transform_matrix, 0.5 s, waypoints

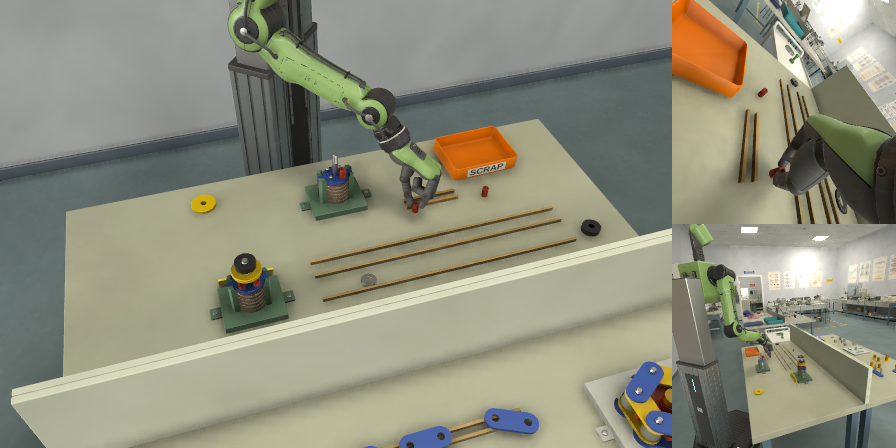R 363 -268 842, 4 -26 -97, 99 15 0, 3, tips 15 33 124, 16 57 126, 7 45 65, -10 42 58. Base. Camera 606 -1186 1749, -30 63 -72, 91 42 -1
matrix: -0.147 0.988 0.039 0.363 0.954 0.152 -0.259 -0.268 -0.262 -0.001 -0.965 0.842; gripper: 0.003; thumb: 0.015 0.033 0.124; index: 0.016 0.057 0.126; middle: 0.007 0.045 0.065; ring: -0.010 0.042 0.058
base: 0.000 0.000 0.000

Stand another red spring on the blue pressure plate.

matrix: -0.243 0.967 0.083 0.279 0.919 0.256 -0.299 -0.288 -0.310 0.004 -0.951 0.945; gripper: 0.000; thumb: 0.016 0.041 0.123; index: 0.017 0.050 0.124; middle: 0.007 0.045 0.064; ring: -0.010 0.041 0.058
